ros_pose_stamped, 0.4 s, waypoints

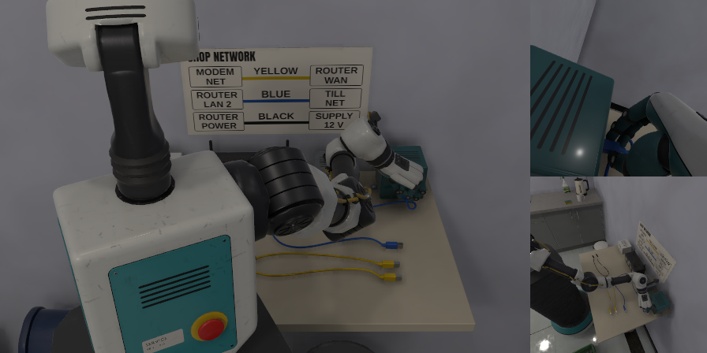R 381 -695 43, 12 -14 -98, -59 -80 4, 7, tips 12 38 124, 24 59 126, 6 60 126, -10 43 56, -22 42 51. Base. Camera -609 99 994, 74 -32 -59, -41 -91 -2
pose: {position: {x: 0.3810, y: -0.6954, z: 0.0433}, orientation: {x: 0.947, y: -0.309, z: 0.078, w: 0.048}}
gripper: {position: 0.0067}
thumb: {thumb_x: 0.0118, thumb_y: 0.0376, thumb_z: 0.1240}
index: {index_x: 0.0241, index_y: 0.0587, index_z: 0.1260}
middle: {middle_x: 0.0064, middle_y: 0.0600, middle_z: 0.1259}
ring: {ring_x: -0.0098, ring_y: 0.0427, ring_z: 0.0557}
little: {little_x: -0.0220, little_y: 0.0417, little_z: 0.0507}
base: {forward: 0.0000, left: 0.0000, turn_left: 0.000}

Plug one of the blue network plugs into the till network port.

pose: {position: {x: 0.3850, y: -0.6950, z: 0.0439}, orientation: {x: 0.947, y: -0.307, z: 0.081, w: 0.047}}
gripper: {position: 0.0000}
thumb: {thumb_x: 0.0180, thumb_y: 0.0633, thumb_z: 0.1131}
index: {index_x: 0.0215, index_y: 0.0451, index_z: 0.1205}
middle: {middle_x: 0.0055, middle_y: 0.0461, middle_z: 0.1194}
ring: {ring_x: -0.0101, ring_y: 0.0426, ring_z: 0.0558}
little: {little_x: -0.0214, little_y: 0.0409, little_z: 0.0514}
base: {forward: 0.0001, left: 0.0000, turn_left: 0.001}
